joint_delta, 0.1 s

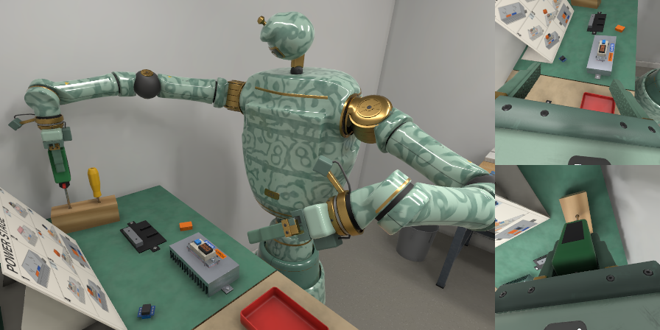R joints 110 39 -123 36 -96 101 -19, 604 -478 223, -1 -1 -100, -33 -94 1, 42. L joints 51 66 -38 105 -82 75 -97, 483 235 265, 20 -82 -54, -94 -1 -33, 110. Torso joints 330. Base. Camera 853 474 572, -71 -59 -38, -65 76 4

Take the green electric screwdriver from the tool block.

R546502487527486538501490 L499501500500501500499500 B500500500
